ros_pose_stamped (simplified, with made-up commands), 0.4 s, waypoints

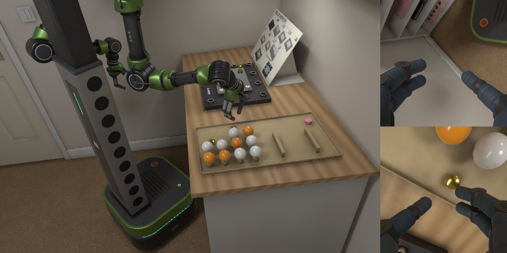R 287 -487 880, 1 1 -100, -100 0 -1, 30, tips 0 -24 146, 12 23 146, -12 23 147. L 163 219 842, 39 0 -92, -92 0 -39, 46, tips 0 32 145, 12 -31 147, -12 -30 147. Base. Camera -439 -1171 1594, 46 65 -61, 75 -65 -12
right_pose: {position: {x: 0.2871, y: -0.4867, z: 0.8796}, orientation: {x: -0.706, y: 0.709, z: -0.001, w: 0.007}}
right_gripper: {position: 0.0302}
right_thumb: {thumb_x: 0.0000, thumb_y: -0.0243, thumb_z: 0.1455}
right_index: {index_x: 0.0115, index_y: 0.0231, index_z: 0.1464}
right_middle: {middle_x: -0.0115, middle_y: 0.0230, middle_z: 0.1465}
left_pose: {position: {x: 0.1633, y: 0.2194, z: 0.8419}, orientation: {x: -0.692, y: 0.694, z: -0.141, w: 0.141}}
left_gripper: {position: 0.0456}
left_thumb: {thumb_x: 0.0000, thumb_y: 0.0321, thumb_z: 0.1455}
left_index: {index_x: 0.0115, index_y: -0.0306, index_z: 0.1466}
left_middle: {middle_x: -0.0115, middle_y: -0.0305, middle_z: 0.1468}
base: {forward: 0.0000, left: 0.0000, turn_left: 0.000}

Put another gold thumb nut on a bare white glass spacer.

right_pose: {position: {x: 0.2730, y: -0.4927, z: 0.8225}, orientation: {x: -0.693, y: 0.721, z: 0.003, w: 0.001}}
right_gripper: {position: 0.0306}
right_thumb: {thumb_x: 0.0000, thumb_y: -0.0245, thumb_z: 0.1450}
right_index: {index_x: 0.0115, index_y: 0.0228, index_z: 0.1462}
right_middle: {middle_x: -0.0115, middle_y: 0.0233, middle_z: 0.1469}
left_pose: {position: {x: 0.1636, y: 0.2195, z: 0.8419}, orientation: {x: -0.693, y: 0.694, z: -0.141, w: 0.140}}
left_gripper: {position: 0.0457}
left_thumb: {thumb_x: 0.0000, thumb_y: 0.0328, thumb_z: 0.1459}
left_middle: {middle_x: -0.0115, middle_y: -0.0309, middle_z: 0.1465}
base: {forward: -0.0001, left: 0.0000, turn_left: 0.000}
